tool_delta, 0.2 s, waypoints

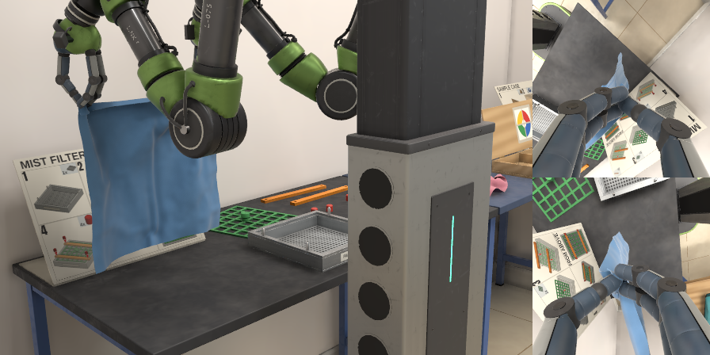R -133 138 1431, 0 100 0, 53 0 -84, 0, tips 0 -9 144, 12 2 145, -12 4 144. L -354 138 1230, 0 100 0, -98 0 21, 0, tips 0 5 145, 12 -1 146, -12 -5 147. Base. Camera 559, -1 24 97, 100 3 0

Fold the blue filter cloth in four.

R502500500t500519490i500485492m500487494 L499499499500500500501t500476485i500517491m500520490 B500499500
